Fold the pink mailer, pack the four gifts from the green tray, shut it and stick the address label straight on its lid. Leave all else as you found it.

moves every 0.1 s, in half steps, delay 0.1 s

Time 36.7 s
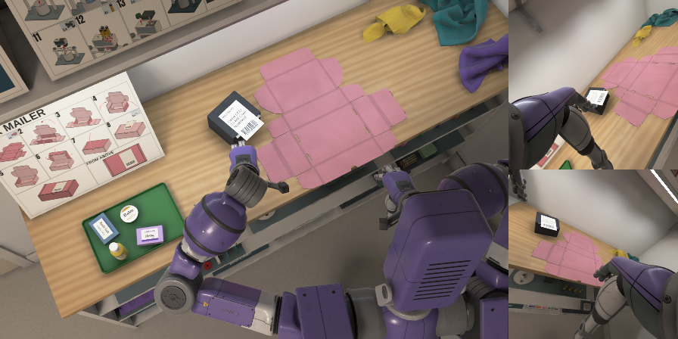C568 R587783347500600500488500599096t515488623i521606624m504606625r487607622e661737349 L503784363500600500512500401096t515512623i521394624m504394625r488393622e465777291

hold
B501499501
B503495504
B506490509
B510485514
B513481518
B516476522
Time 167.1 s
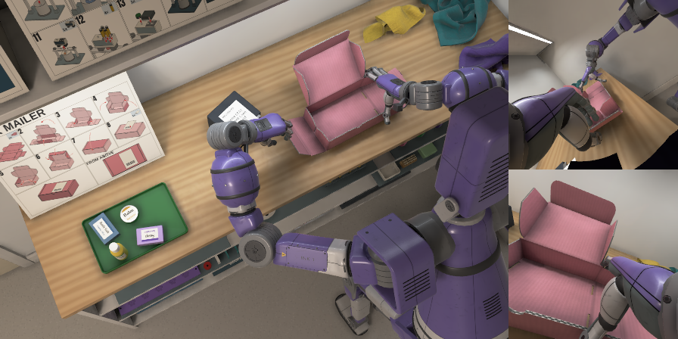C568 R597827440475597495462495592096t515463606i521630607m504630609r487631604e694784428 L522810398524596514417528451017t516467623i524434625m506436624r490460565e512803321

L498544501
Rm500501500 L503538501
L501526502
L501512502
Rr500499501 L501506502
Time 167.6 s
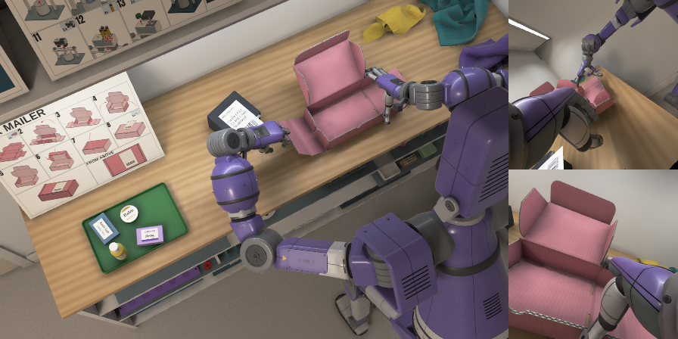C568 R597827440475597496462495592096t515463606i521630607m504631608r487631605e694784428 L522819397524596514418527451026t515474625i524433625m506433625r490460566e513806319

Ri500496503m500499500
hold
Rr500498500
L508502510503500497500
L520500518504500494500
L536484526505500491500e503504512
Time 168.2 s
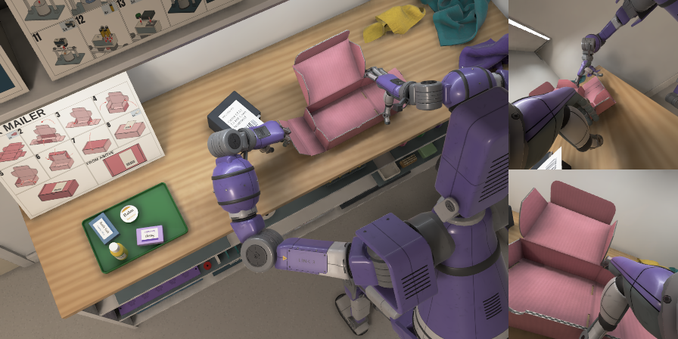C568 R597827440475597496462495592096t515463606i521630607m504630608r487630604e694784428 L524819399526595515418530451025t515474625i524433625m506433625r490460566e513807320

L549462532506500489500m500499501
L552462533508500488500
Rr500500501 L552472533508500488500
L543494526507500486500
L534512521509500484500
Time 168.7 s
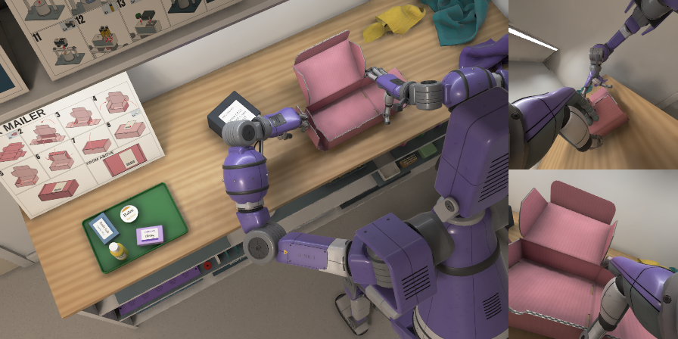C568 R597827440475597496462495592096t515463606i521630607m504630608r487631605e694784428 L538812407536591521422542453026t515474625i524433625m506433625r490460566e515809325

Rt500504503 L523526514510500483500
L513530510510500483500
Rr500499500 L509530507509500484500
L509526507506500489500m500499500
L513518510503500492500
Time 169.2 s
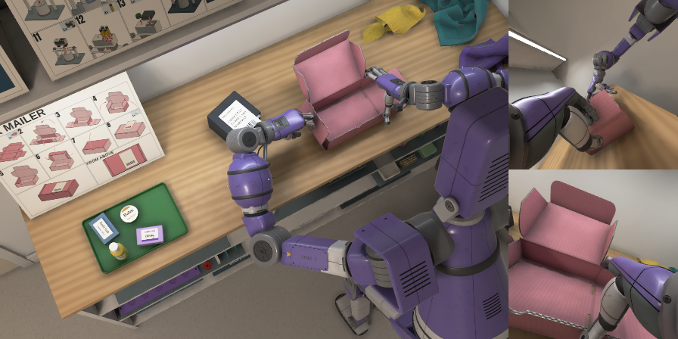C568 R597827440475597496462495592096t515464606i521630607m504630608r487630604e694784428 L542818410548583529429556458026t514474625i524433625m506433625r490460566e519817323

Rr501500500 L518506512
Rr501500500 L520502513500500500500
L520500513
Rr499500500 L518500512
L515502511
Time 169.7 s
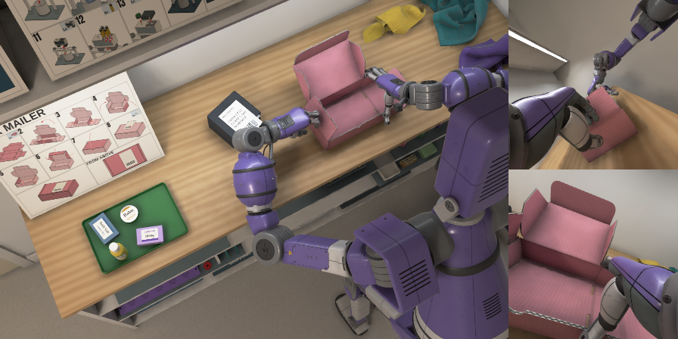C568 R597827440475597496462495592096t515464606i521630607m504630608r488631604e694784428 L547818413549582530430557458025t514474625i523434625m506433625r490460566e521819326

L513506510i501498501
L512510508i501496501m501497501
L512514508i501494502m501496502
Rt500503502 L512518508i501493502m501495502
Ri501495503r501500501 L512522508i501491502
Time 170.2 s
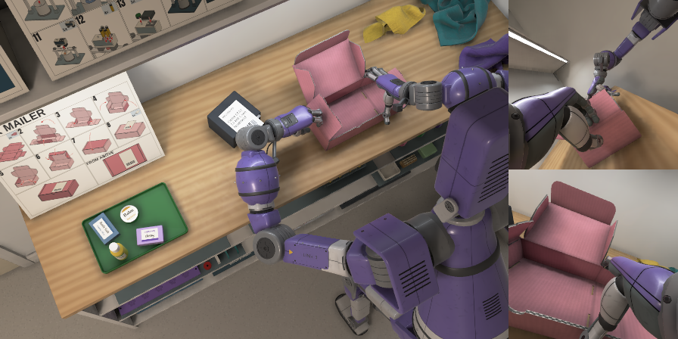C568 R597827440475597496462494593096t515464606i521630607m504630608r487631604e694784428 L549818414549581530430558458023t514474625i523438624m507435624r490460566e521819326

L513526510i501490502m500494502
L514528509i501490502m500494502
Rr500499501 L514528509i501490502m500495502
Rr500498500 L512524508496500506500i500501500
L507522506495500509500i499504499m500501501
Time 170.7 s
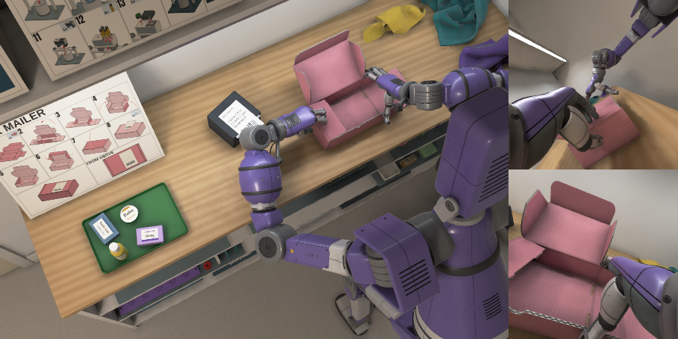C568 R597827440475597496462495593096t515463606i522630607m504630608r488631604e694784428 L552822416549582530430557458032t515474625i525427626m507426626r490460566e523821327

L507520506492500512500i499506499m500504500
Rt499504502 L507520506489500515500i499506500m499505500e491484506
Rr499499501 L507520506487500520500i499507500m499505500
L507516508487500522500i499507499m499506499
L505512507491500514500i499507499
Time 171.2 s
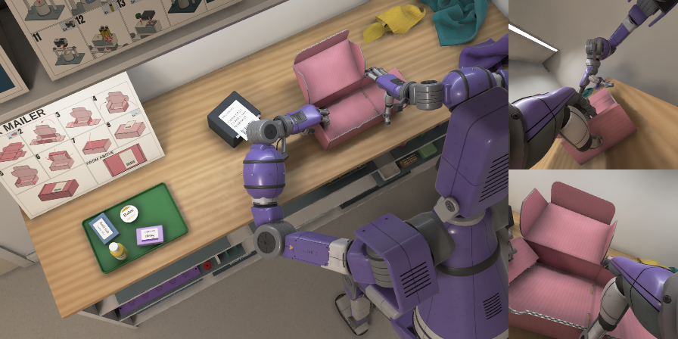C568 R597827440475597495462495592096t515463605i522630606m504630608r488631604e694784428 L554825417537590522422543454028t514474625i524431626m506430627r490460566e521817330

Rt499505504 Li500506499m500505499
Ri499494504r500500501 Lm500503499
Li500504499
Rm500500499
Lm501502499
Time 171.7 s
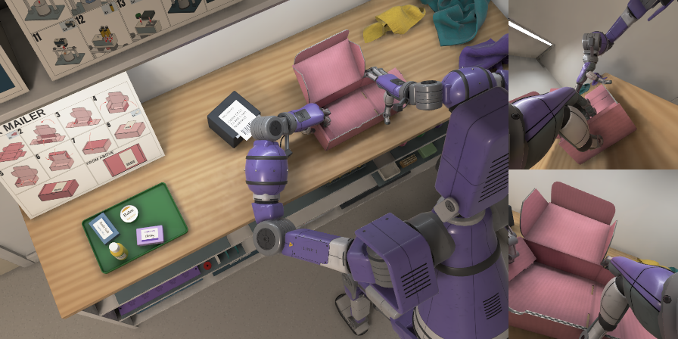C568 R597827440475597495462495592096t515463606i521630606m504630608r488631605e694784428 L554825417535591521422541453025t515474625i524434625m506433626r490460566e521817330

Ri500493505 Lt500497500
L495508498499500503500t501493499m500504499r500500499
Rm501500501 L495514498498500505500t502478493i498511497m499511496r500500497
Rm500500501r500498500 L495518498t504466486i497518494m499517493
L495518498497500503500t504468485i498518493m499517492r500500497
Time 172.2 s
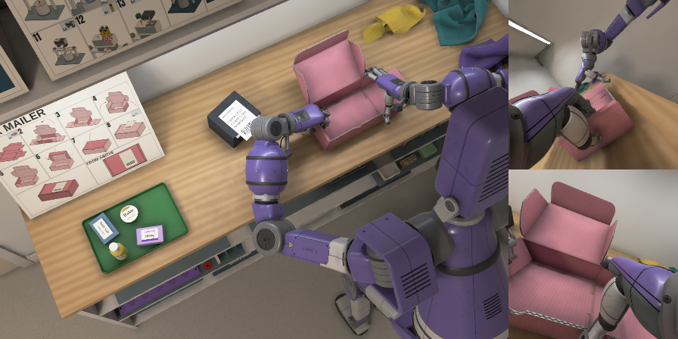C568 R597827440475597496462495593096t515463606i521630607m504631608r487631605e694784428 L553827416533592520421539453008t515464622i522441624m506441623r490460564e521817330

L498516501496500506500t504474489i499512496m499511496r500500497
L501516502493500509500t503480492i499510497m499509497
L503518503490500513500t502485494i498508497m500507497r500500497
Rt500505503i500492505 L503520503488500518500t501490496i499505498m500505498
Rr500500501 L503524503487500520500t500496499i500503499m500502500r500499497
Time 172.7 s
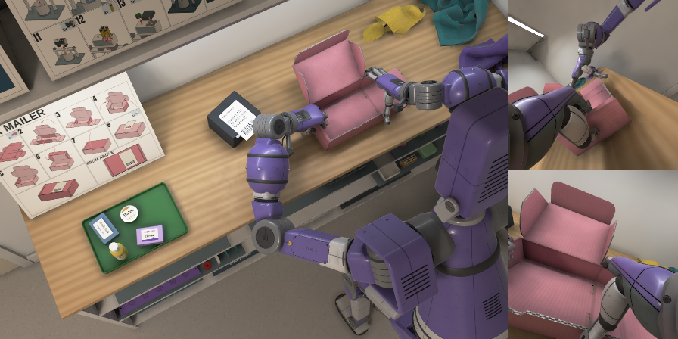C568 R597827440475597496462495593096t514463606i521631606m504631608r487630604e694784428 L552828416524596516418529451005t515461621i523442624m506441623r490460559e520814332

L503526503486500519500t500499500i500501500m500500501r500499497
Rt501505504 L503528501486500514500t501500500i500500501m500499500
L502530499490500508500t500501501i500499501r500498499
Ri499491505 L500530500t500502501i500499500m500499500r500499501
L499528498492502501500t500500501i500501500m500501501r500500503
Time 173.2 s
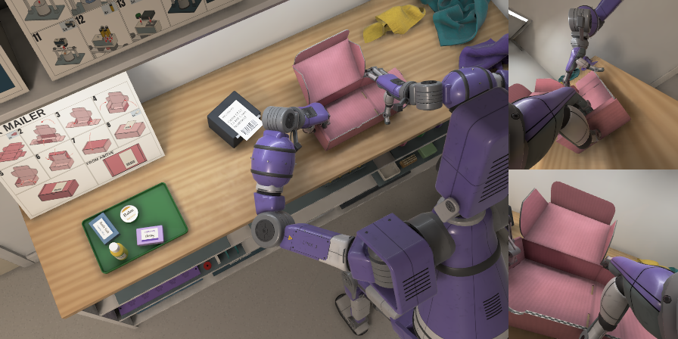C568 R597827440475597496462494592096t515464606i521630607m504631608r488631604e694784428 L553828417513598512415517450010t515465623i523440625m506439624r490457554e520812334

Lr500501504
L499528498r500501505
Ri499491506 Lt500497499i500503499m500502499
Rr500499500 L499520498t501485494i499509497m500508496r500500505
L499510498493500499500t503471487i498515494m499515493r500500504
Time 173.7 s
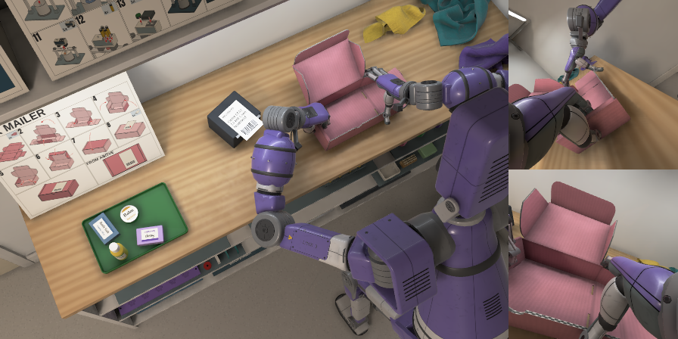C568 R597827440475597496462495592096t515464606i521630607m504631608r488631604e694784428 L553828417513599511415517450007t515463623i523441625m506441624r490458556e520812335

L499504498494500496500t505465481i497519492m499517491r500499502
L497496499499500492500r500499500
L497490499502500488500t506465480i496518492m500517491
L497486497505500485500i495518492
L496486500506500487500m501517491r500500499
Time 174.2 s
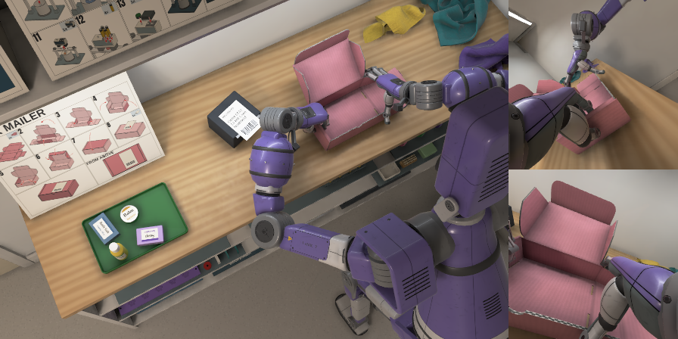C568 R597827440475597496462495592096t515464606i521630607m504631608r488631604e694784428 L553826416520597513416523450003t515461623i524443625m502443624r490457557e520813333

L496490501503500490500
hold
L500496500
Ri499490506 L500496500
Li496519491m504518490
Rt500505503
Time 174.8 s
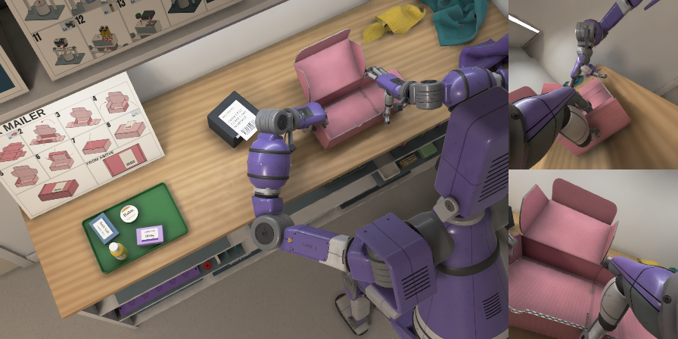C568 R597826440475597495462495592096t515464606i521630607m504631608r488631604e694784428 L552825416523596514417527451003t515461623i524443625m502443624r490457557e520813333

Rr500499501
Lt504464479m499516490r500500499
L500508500500500500500
L502518499499500503500
Rr500500501 L503522501496500506500i494520490m503518489
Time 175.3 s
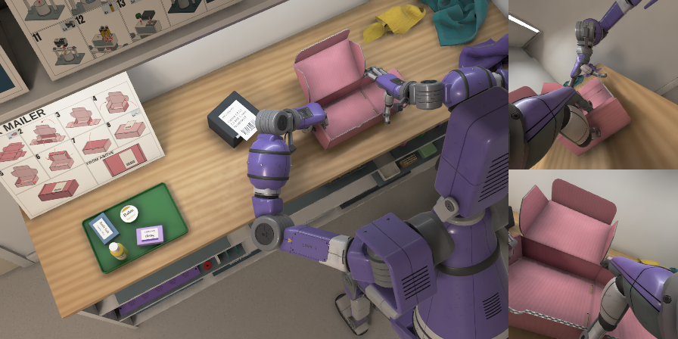C568 R597827440475597495462495592096t515463606i522630607m504631608r488631604e694784428 L552827416522597514417526451003t515462623i526444625m501444624r490457556e520813332

Rt500506504 L503524503493500509500
Ri498490506 L503524503491500510500
L503528503489500511500t504465480i499519491m498516491
L503530503490500508500t505464480
Rt499506505r499498500
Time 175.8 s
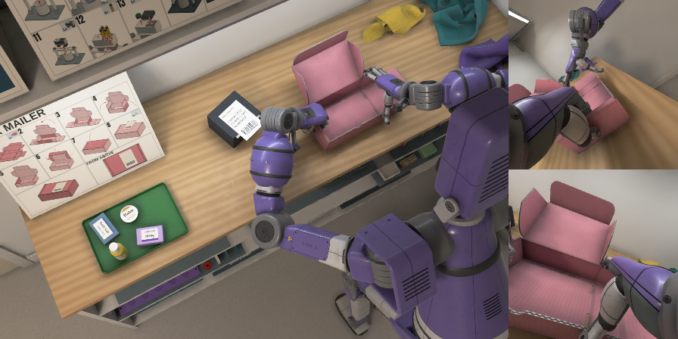C568 R597827440475597496462494592096t516463606i522630607m504631608r488632605e694784428 L552828416513599511415517450003t516461623i520444624m509444624r490457554e520812334

Ri497490506
hold
hold
Rr500499501 L503534503493500503500t504470485i500515493m497514492
R501510504i497489506 L503536503490500506500t501488496i500506498m498505498r500500501
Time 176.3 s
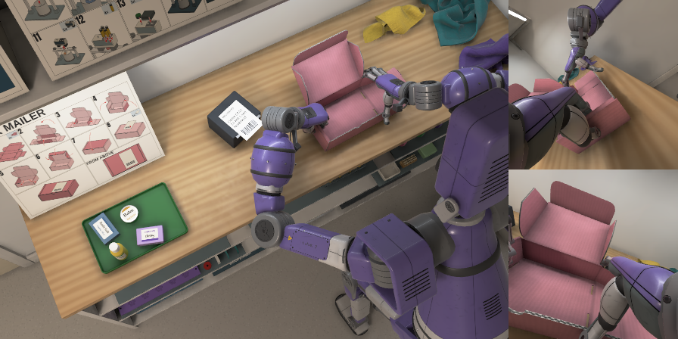C568 R597827440475597496462494592096t515464607i522630607m504631608r487631604e694784428 L552828416512599511415516449003t516462623i521444624m509444624r490457554e520812335

Rt499505503 L503538503t499500500i499499500m499500500r500500501
Ri496489506 Lt499501500i498498500m499499500r500500501
Lt500500499i499497500m501498500r500500501
Lt500500499i499497500m501497500
Rt498505503 L499534498t500499499i500499500
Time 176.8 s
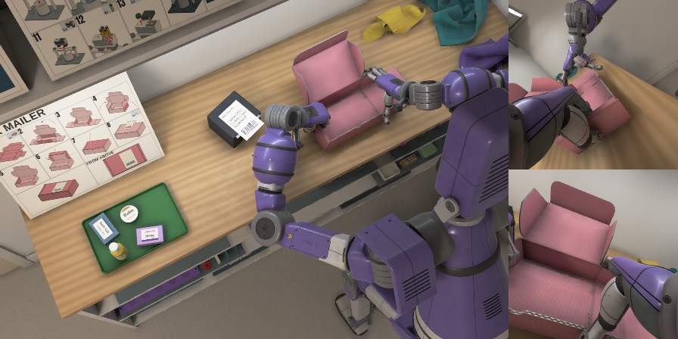C568 R597827440475597496462494592096t516464606i521630607m504631608r487630605e694784428 L553828417510599510415513450010t516467624i521442624m509442624r490457553e520811336

Lt500498499
Lt499502501i503499501m498501502r500502514
Rr500500501 Li503501501m498503501r500503514
Rt498506504 Lt499502501i502502501m498504501
Li501504500m499505500
Rr501499500 Li500505500m500503500
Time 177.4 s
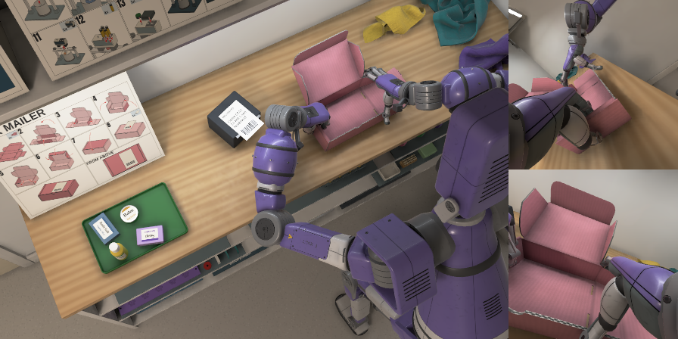C568 R596827440475597496462494592096t515464606i521630607m504631608r487631605e694784428 L553828417510599511415514449012t515469624i524442625m507443626r490461559e520811335

Lm500500499
Lt501489497i499505498m499505497r500499506
Rt499506504 Lt503475491i497511495m499512494r500499504
Lt505463482i496517491m498518490r500498501
Lt505461479i496518490m498519489r500498500
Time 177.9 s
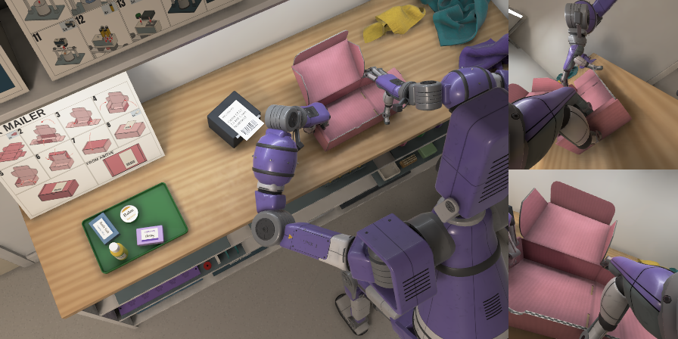C568 R597827440475597496462494592096t515464606i521630607m504631608r488631604e693784428 L553828417510599511415514450004t515466624i523446625m507446624r490459558e520811335

Lt505461479i495518491r500499499
hold
Lr500501500
Lr500501500
hold
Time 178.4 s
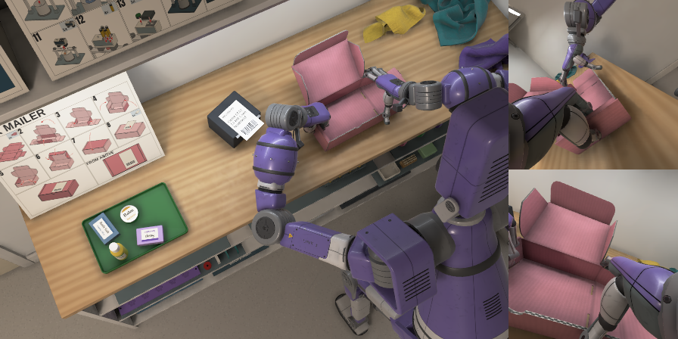C568 R597827440475597496462494592096t515464606i521630607m504631608r488631604e693784428 L553829417509599509414512450003t515465623i524447624m507447624r489456556e520811336

Rt499506504r500499500
hold
Lt504470487i496513494m498514493r500501500
Rr500499501 Lt501489497i499505498m499505498r500500501
Lt500501500i501500500m501500500
Lt500501500i501499500m501499500
Lt500501500i500498500m501498500
Lt500501500i500497500m500497500r500500501
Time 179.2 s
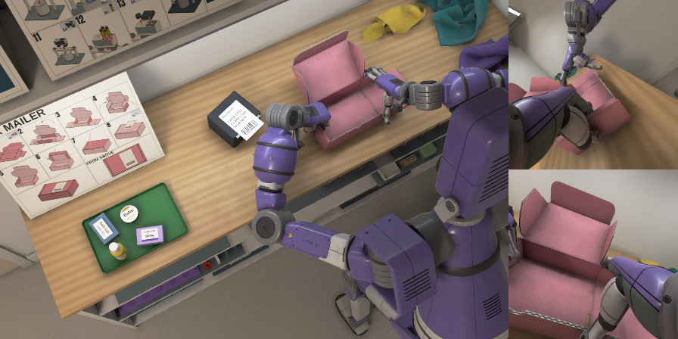C568 R597827440475597496462494592096t515464606i521630607m504631608r488631604e693784428 L553829417509599509414513450008t515469624i525446625m507446624r489456556e520811336

Rt499506504 Lt500504500i500493500m501492500r500500502
Lt500510500i500487501m500487501r500501504
Lt500510500i500488501m499488501r501502507
Lt500504500r501503511
Li499497500
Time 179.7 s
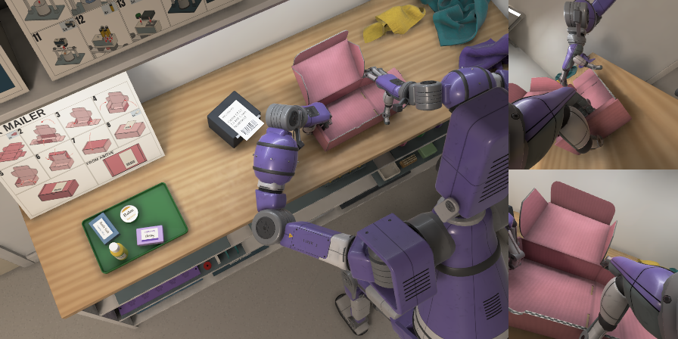C568 R597827440475597496462494592096t515464606i521630607m504631608r488631604e693784428 L553829417509599510415513450031t515478624i524432625m507432625r490457556e520811336

Lt500498500m500499500r500504512
Lr500503512
L499526498r500502512
Rr500500501 L499516498r500500512
L500498500r500498511
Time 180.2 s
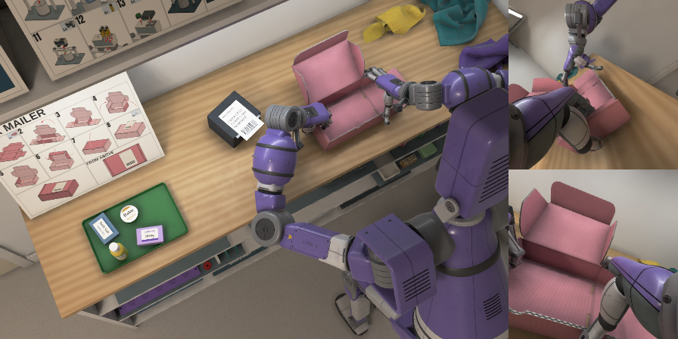C568 R597827440475597496462494592096t515464606i521630607m504631608r487631604e694784428 L552828416510599510415513449031t515477624i523431625m506430625r491463564e520811335

L503478501r499497511
Rt500506504 L501454502r499496508
Rr500498501 L498438501r500499499
L500444500r500500494
Rt499506504i498490506 L501456502r500501493e494472511
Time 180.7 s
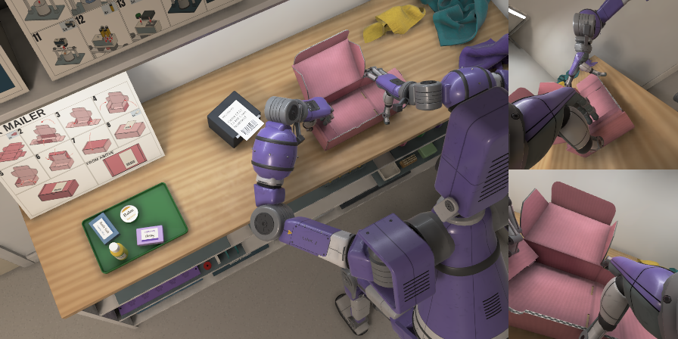C568 R597827440475597496462494592096t516463606i520629607m504631608r487631605e694784428 L553817416510599507415512449031t515476624i523430625m506430625r490460574e519805340

L501476502r500500494
Rr501499500 Lr500499496
hold
hold
Rt498506504i499490506 L496512501509500486500t500499500m500501500
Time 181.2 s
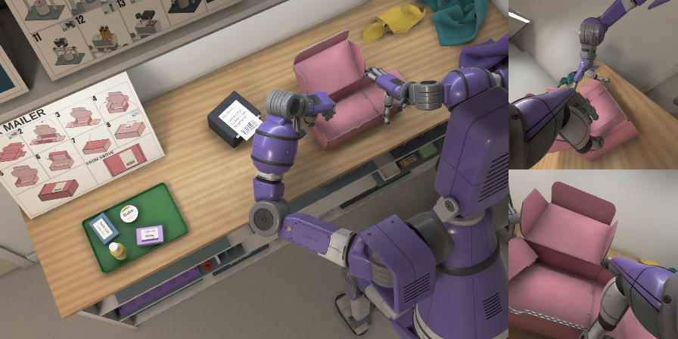C568 R597827440475597496462494592096t516463606i520629607m504631608r488631604e694784428 L553812416510599506415512449031t515476624i523430625m506430625r490460566e518803340

L492522501518502469500t501492499i500504499m500504499r500500499
L494530500520502464500t500498500i500502500m500502500r500501500
L496532501518500469500t500495499i500503499m500503499r500500499
L499530503513500478500t501487497i499507499m499507498r500500497
L501528502507500486500t500502500i500500501m500499500r500500501
